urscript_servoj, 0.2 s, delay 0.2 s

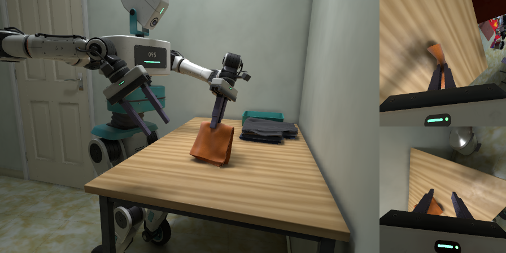R joints 110 84 -111 114 97 -54 -93, 491 -333 959, 46 34 -82, -72 -39 -57, 59. L joints 70 8 -59 72 76 -89 52, 525 -54 915, -2 -39 -92, -5 -92 39, 10. Torso joints 344. Base. Camera 997 -857 1120, -58 79 -22, 80 59 2
servoj([1.9217, 1.4743, -1.9357, 1.9815, 1.6895, -0.9362, -1.6224]) # right
rq_move(138) # right
servoj([1.2168, 0.1453, -1.0384, 1.2530, 1.3193, -1.5610, 0.9155]) # left
rq_move(236) # left
set_torso([0.344])
set_base([0.000, 0.000, 0.0000])

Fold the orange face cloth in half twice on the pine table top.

servoj([1.8989, 1.4799, -1.9311, 1.9820, 1.7753, -0.9021, -1.5996]) # right
rq_move(132) # right
servoj([1.3320, 0.0469, -1.0791, 1.1520, 1.3093, -1.6772, 0.9203]) # left
rq_move(243) # left
set_base([0.000, 0.000, -0.0002])
